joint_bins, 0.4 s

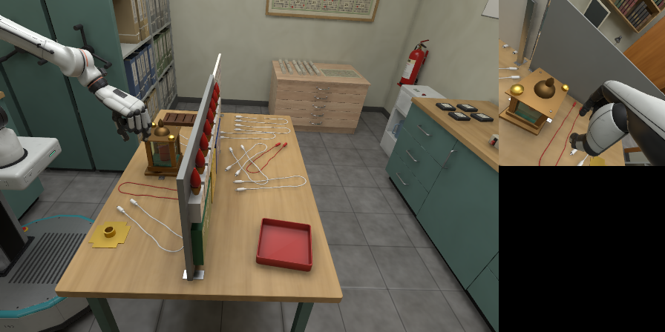R joints 7 0 112 -10 34 -12, 630 -61 219, 2 -6 -100, 100 -8 3, 28, tips 21 32 177, 22 101 178, 9 62 106, -14 57 94, -30 56 85. Torso joints 471. Base. Camera 993 -990 753, 5 82 -57, 100 -2 6

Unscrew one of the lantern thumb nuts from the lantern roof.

89 129 103 82 163 170 36 128 130 128 127 127 128 128 128 127 127 127 128 129 128 128 128 128 128 128
